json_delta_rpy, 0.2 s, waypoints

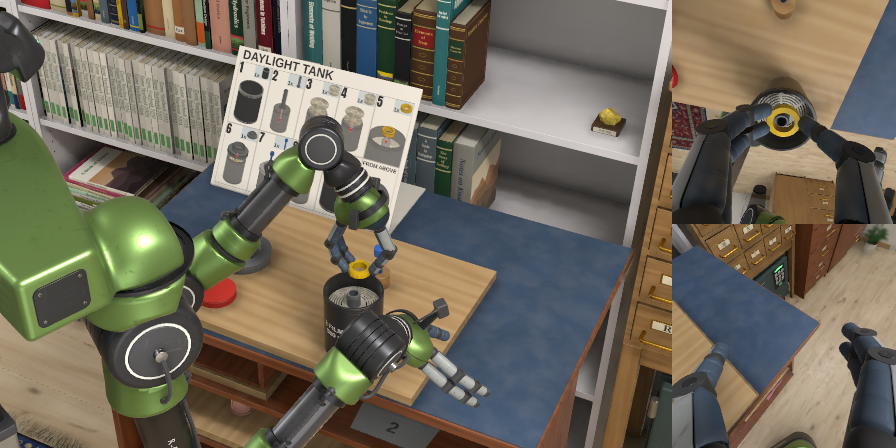R 571 -299 141, 69 -31 -66, -41 -91 0, 124, tips 0 -71 145, 12 70 146, -12 70 147. L 588 -52 184, 0 3 -100, 45 -89 -2, 29, tips 0 24 145, 12 -21 147, -12 -23 146. Camera -373 -1104 1313, 53 61 -59, 75 -66 -1

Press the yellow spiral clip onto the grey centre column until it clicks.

{"right": {"position": {"x": 0.1, "y": 0.3, "z": 0.0}, "thumb": {"thumb_x": 0.0, "thumb_y": 0.1, "thumb_z": 0.1}, "index": {"index_x": 0.0, "index_y": 0.4, "index_z": -0.1}, "middle": {"middle_x": 0.0, "middle_y": -0.1, "middle_z": -0.2}}, "left": {"position": {"x": -21.9, "y": -11.3, "z": 2.3}, "rotation": {"roll": 0.1, "pitch": 0.5, "yaw": -2.6}, "grip": 0.11, "thumb": {"thumb_x": 0.0, "thumb_y": -11.1, "thumb_z": -2.8}, "index": {"index_x": 0.0, "index_y": 9.6, "index_z": -2.8}, "middle": {"middle_x": 0.0, "middle_y": 7.6, "middle_z": -1.9}}}
